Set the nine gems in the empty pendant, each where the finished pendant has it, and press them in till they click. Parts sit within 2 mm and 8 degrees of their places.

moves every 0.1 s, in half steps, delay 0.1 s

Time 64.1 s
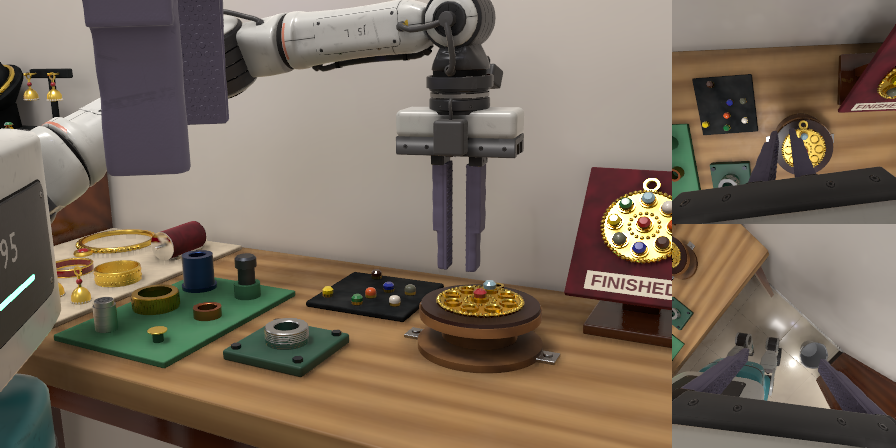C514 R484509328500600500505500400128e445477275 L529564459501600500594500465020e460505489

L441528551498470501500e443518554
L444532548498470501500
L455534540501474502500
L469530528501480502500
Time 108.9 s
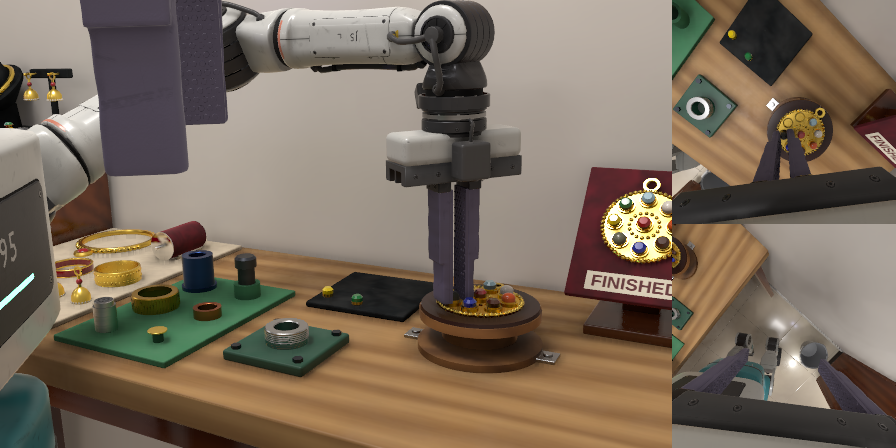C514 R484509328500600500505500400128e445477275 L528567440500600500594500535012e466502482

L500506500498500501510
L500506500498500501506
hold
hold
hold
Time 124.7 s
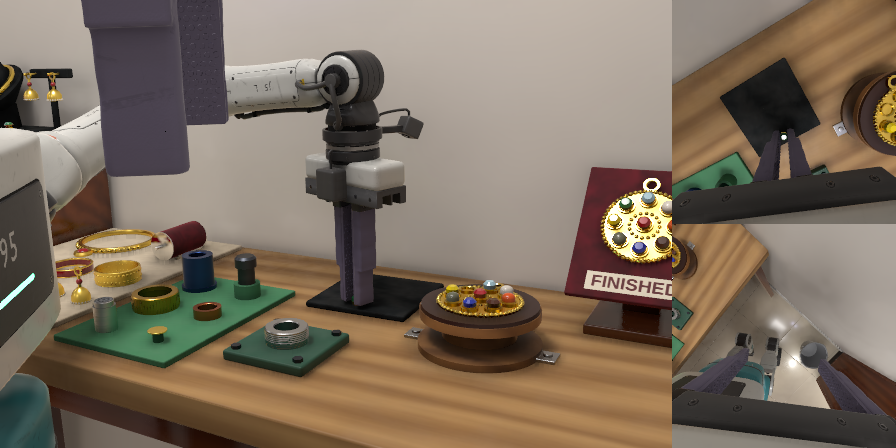C514 R484509328500600500505500400128e445477275 L503579473500600501565500424012e438519508

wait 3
L506482495500502500500
L515464487500506500500
L535450474500514500500
L554446458500524500500
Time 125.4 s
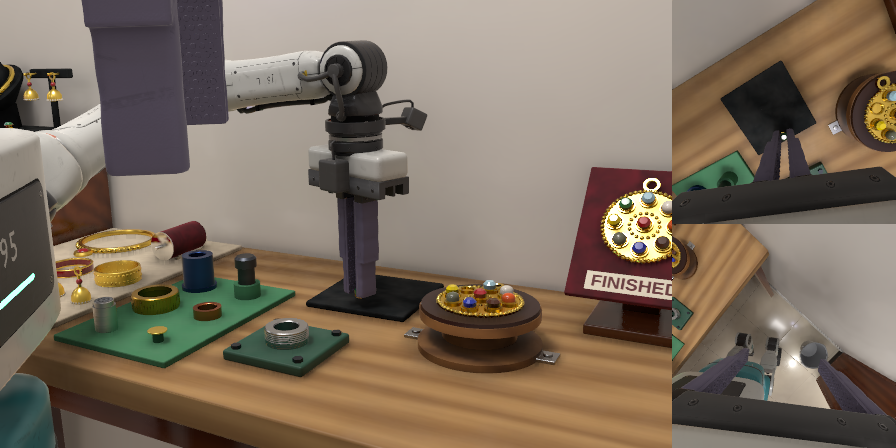C514 R484509328500600500505500400128e445477275 L506574471500600500562500422012e442515506

L566450448500530500500
L574456442500530500500e570458440
L578468441500530500500
L578480441500530497500
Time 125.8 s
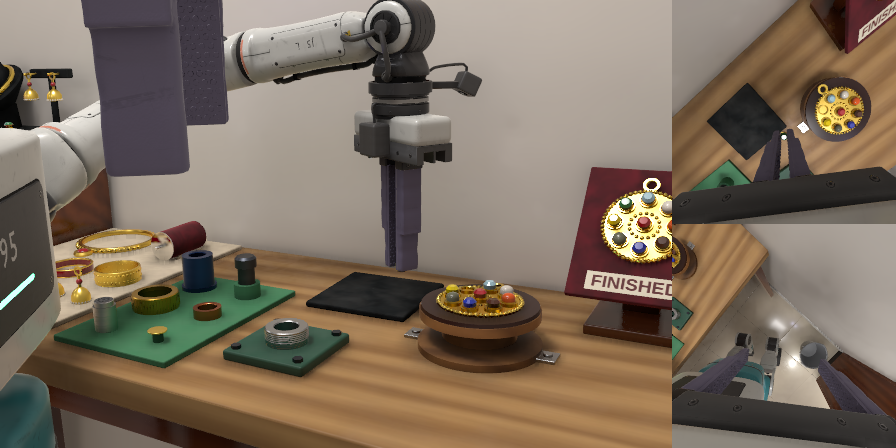C514 R484509328500600500505500400128e445477275 L521563460499600500544501410012e458507492

L563502451500526497500
L547518466500520497500
L527518483499512498500
L508510494
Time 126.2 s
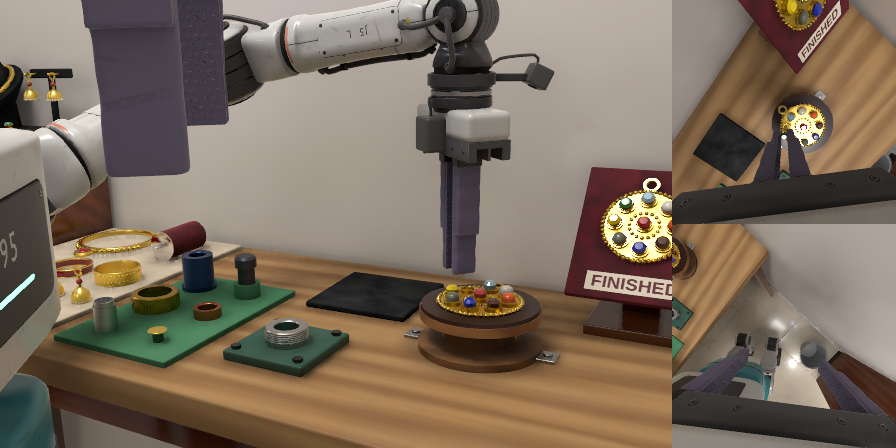C514 R484509328500600500505500400128e445477275 L533564450500600500527501404012e467507484

L500504500
hold
hold
hold
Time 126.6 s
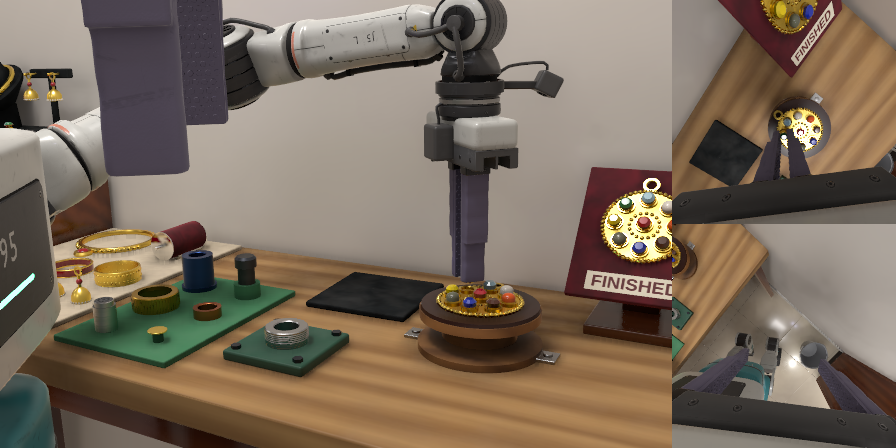C514 R484509328500600500505500400128e445477275 L534565450500600500526500404012e467508484

hold
L499504498
L499510498
L500512500
L500510500
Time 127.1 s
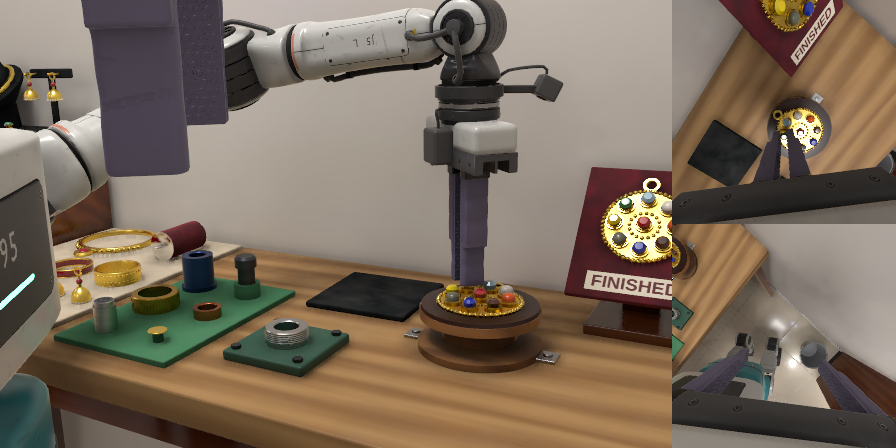C514 R484509328500600500505500400128e445477275 L534566450500600500526500404012e467508484

L500508500
L500506500
L500504500
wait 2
L500504500500500500510
L500504500500500500506
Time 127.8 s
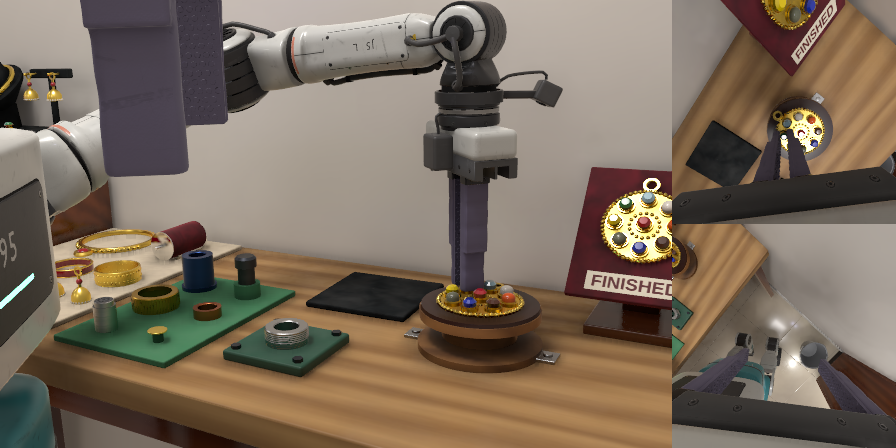C514 R484509328500600500505500400128e445477275 L534567450500600500526500404012e467509485

hold
L500504500
L500496500
L500486500
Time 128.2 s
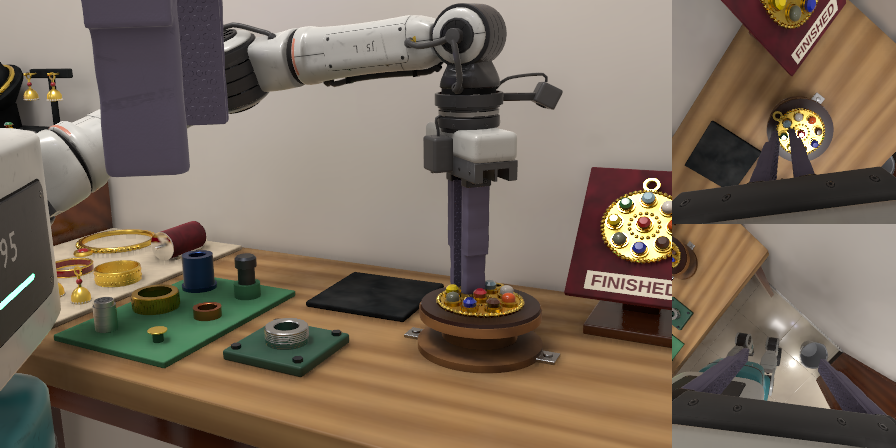C514 R484509328500600500505500400128e445477275 L533568450500600500526500404018e467509485

L500480500
L499484498
hold
L500498500
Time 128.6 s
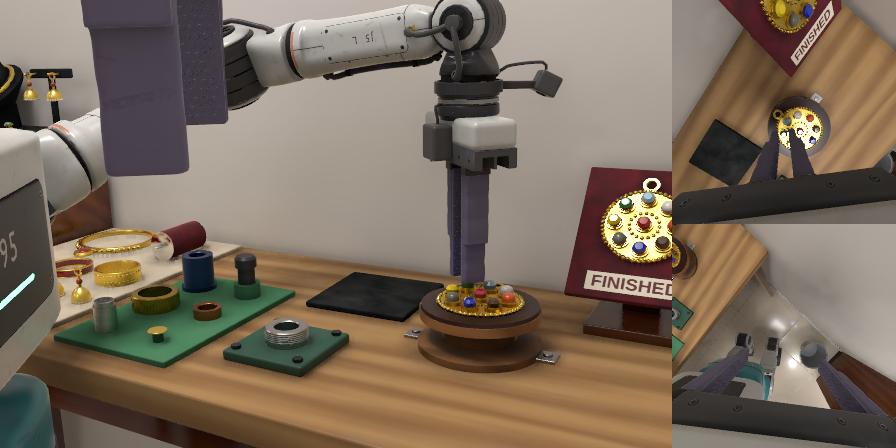C514 R484509328500600500505500400128e445477275 L533564450500600500526500404018e467508484

L500500500500500500482
hold
L500500500
hold
hold
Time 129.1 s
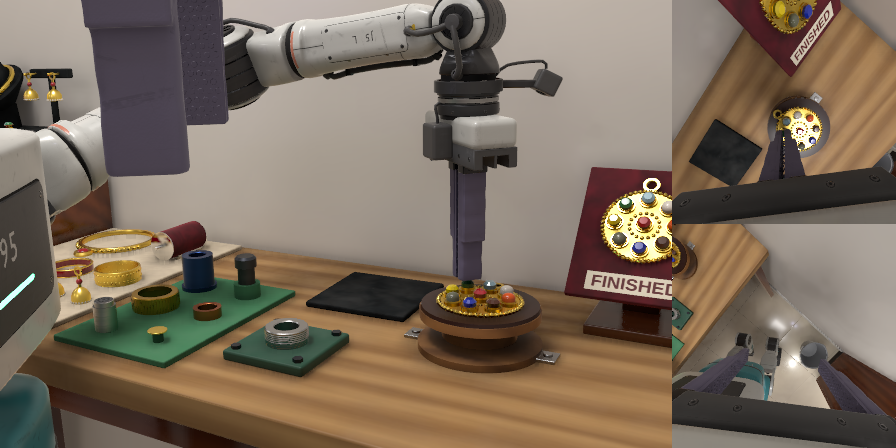C514 R484509328500600500505500400128e445477275 L533564450500600500526500404000e467508484

L500506500
L500510500
hold
L501504502
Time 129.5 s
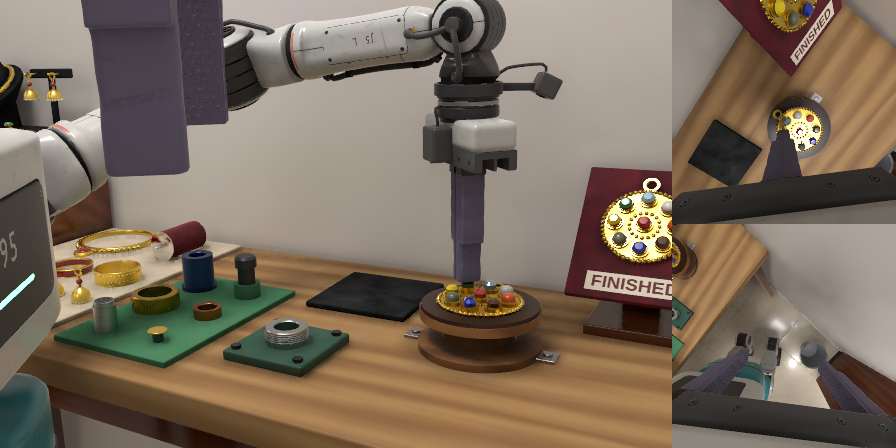C514 R484509328500600500505500400128e445477275 L533565450500600500526500404000e467508484

hold
hold
L500514500
L500522500
L500528500
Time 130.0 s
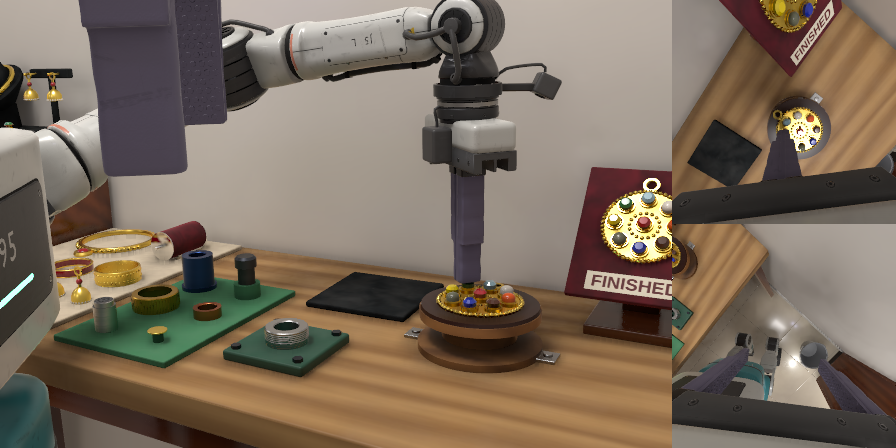C514 R484509328500600500505500400128e445477275 L533565450501600500527500404000e467508485

L501534502
Le501506502
hold
hold
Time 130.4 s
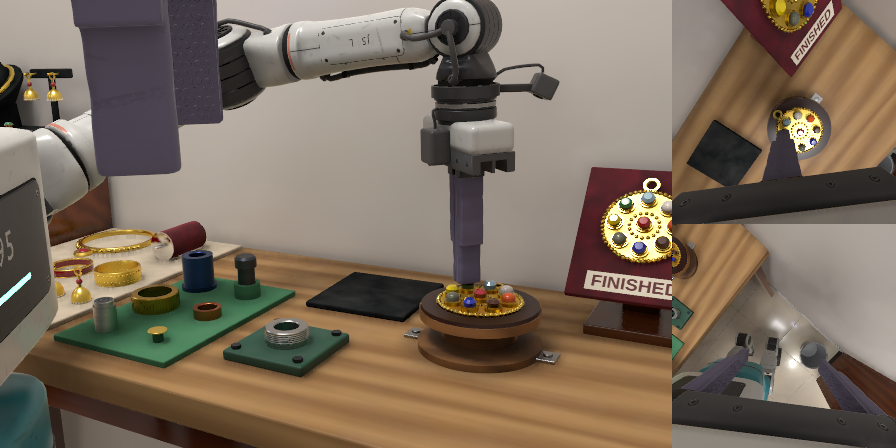C514 R484509328500600500505500400128e445477275 L533566450502600500527500404000e467508485

L500514500
L500496500
L499480498
L498462494500500500540
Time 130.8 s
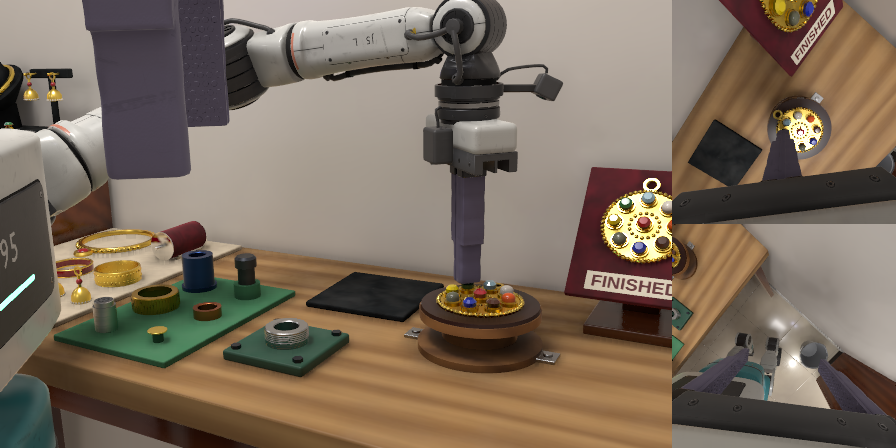C514 R485509328500600500505500400128e445477275 L533564450500600500526500404000e467507484

L490444482500500500540
L482434471500500500540
L473434460500500500540
L470438454500502500540e492464478
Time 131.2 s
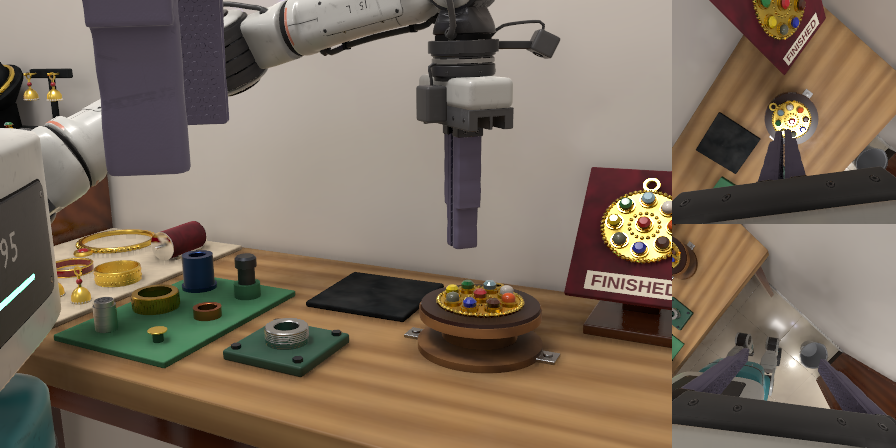C514 R484509328500600500505500400128e445477275 L530551444500600500526500404025e466502481

L476446461500500500540
L482456471500500500540
L490474485498500501540
L498490494498500501526
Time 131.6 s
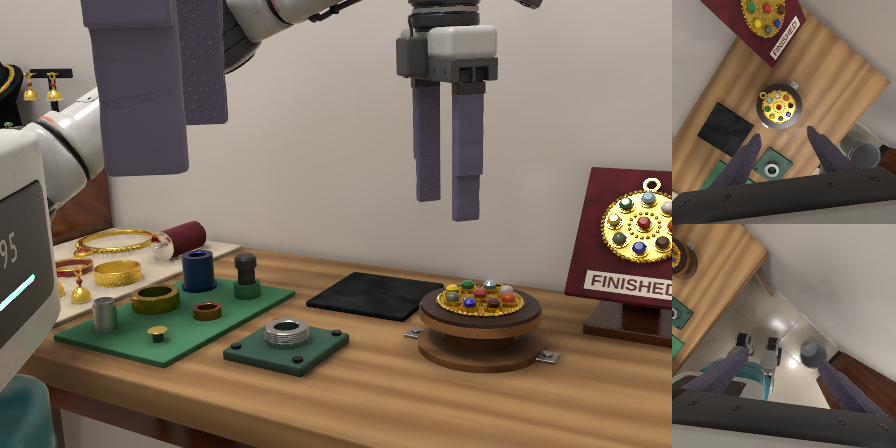C514 R484509328500600500505500400128e445477275 L526541438500600500526500403104e465496477

hold
hold
hold
L500500500
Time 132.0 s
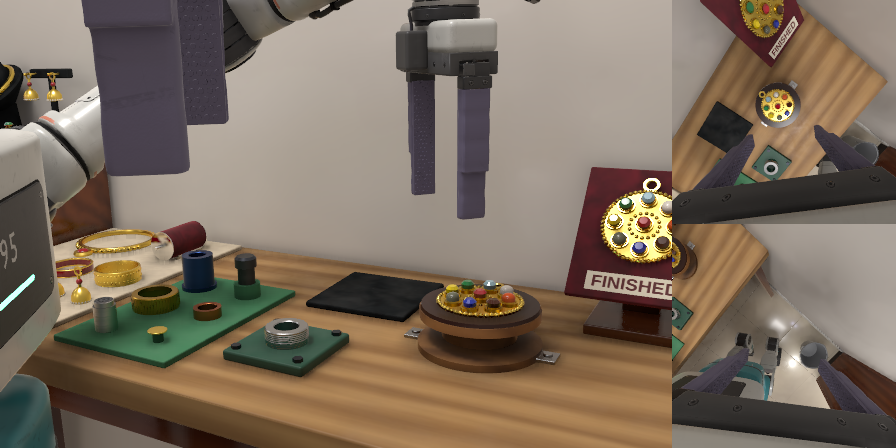C514 R484509328500600500505500400128e445477275 L526541437500600500526500403109e466496477

hold
hold
hold
hold
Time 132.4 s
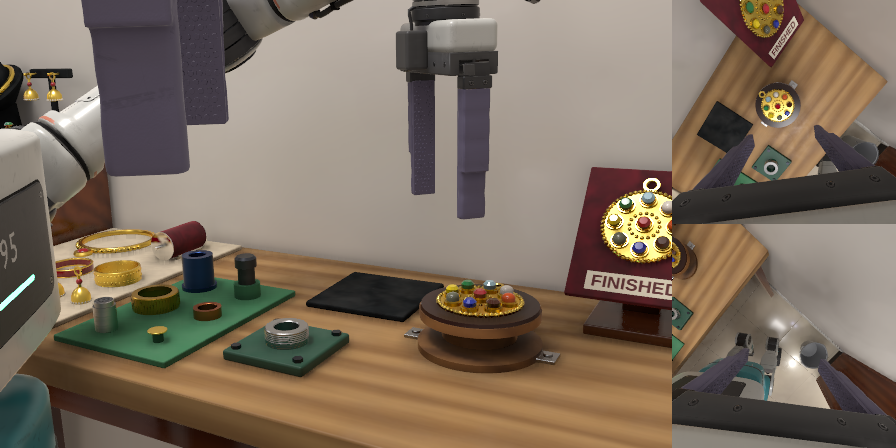C514 R484509328500600500505500400128e445477275 L526541437500600500526500403109e466496477

hold
hold
hold
hold
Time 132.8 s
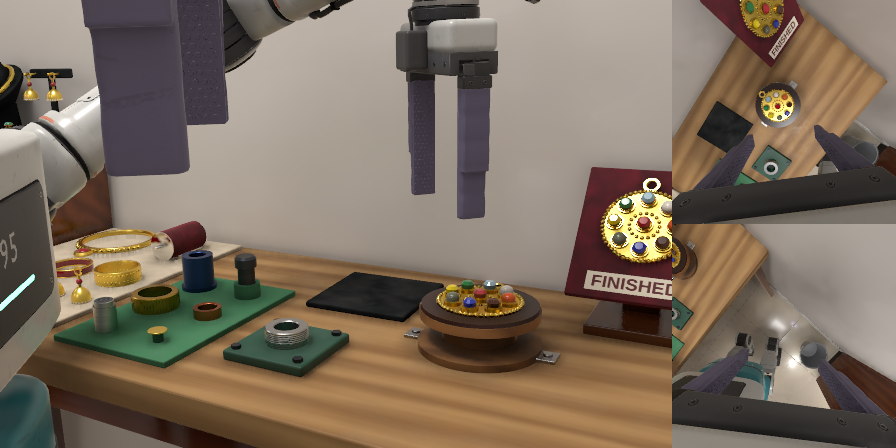C514 R484509328500600500505500400128e445477275 L526541437500600500526500403109e466496477

done
